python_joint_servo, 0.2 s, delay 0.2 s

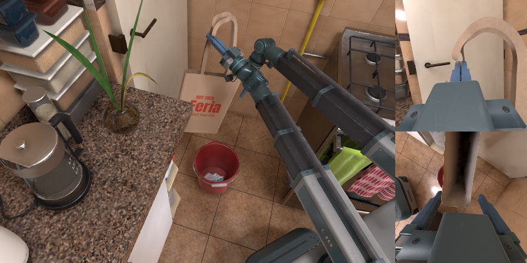R joints -5 200 191 16 -84 -68, 861 -40 802, 9 28 -96, 95 -32 -1, 80. L joints -11 123 123 -125 -33 120, 903 115 1104, 91 28 31, 29 -96 -1, 1. Torso joints 542. Camera 143 570 1717, 52 -28 -81, -46 -89 2
right.servo_j([-0.080, 0.200, 0.191, 0.280, -1.461, -1.183])
right.gripper.move(0.080)
left.servo_j([-0.188, 0.123, 0.123, -2.185, -0.571, 2.095])
left.gripper.move(0.001)
torso.move(0.542)

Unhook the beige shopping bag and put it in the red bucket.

right.servo_j([-0.084, 0.200, 0.191, 0.489, -1.374, -1.213])
left.servo_j([-0.188, 0.123, 0.123, -2.186, -0.571, 2.096])
left.gripper.move(0.000)
